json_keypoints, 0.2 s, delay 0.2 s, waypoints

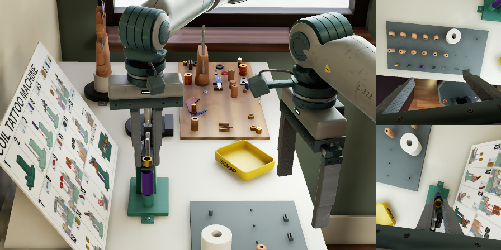R 729 -45 121, 0 0 -100, 99 -13 0, 22. L 527 196 177, 0 0 -100, 0 -100 0, 128. Base. Camera 914 925 767, -23 -83 -50, -97 25 1
{"right": {"points": [728.8, -44.5, 241.0, 708.1, -42.2, 121.0, 749.8, -47.8, 121.0]}, "left": {"points": [527.8, 196.1, 297.4, 527.6, 122.2, 177.4, 527.4, 270.2, 177.5]}, "base": [0.0, 0.0, 0.000]}

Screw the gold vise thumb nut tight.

{"right": {"points": [729.0, -44.7, 240.3, 709.4, -52.4, 120.3, 748.7, -37.3, 120.3]}, "left": {"points": [527.7, 196.4, 297.5, 527.7, 122.6, 177.4, 527.5, 270.6, 177.6]}, "base": [0.5, 0.3, 0.000]}
